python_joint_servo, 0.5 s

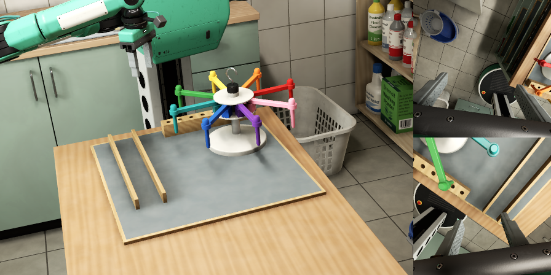R joints 100 61 -77 130 -73 103 -146, 415 -257 1106, 1 1 -100, 60 -80 0, 60. L joints 131 52 -109 91 -65 104 -142, 568 347 1238, 0 0 -100, 0 -100 0, 110. Torso joints 624. Base. Camera 2109 -820 1794, -81 35 -46, 44 89 -9
right.servo_j([1.738, 1.072, -1.336, 2.266, -1.267, 1.794, -2.548])
right.gripper.move(0.060)
left.servo_j([2.288, 0.906, -1.898, 1.589, -1.136, 1.812, -2.477])
left.gripper.move(0.110)
torso.move(0.624)
base.move(0.000, 0.000, 0.000)

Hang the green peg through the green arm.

right.servo_j([1.776, 1.217, -1.315, 2.215, -1.241, 1.873, -2.559])
left.servo_j([2.287, 0.905, -1.898, 1.587, -1.136, 1.812, -2.478])
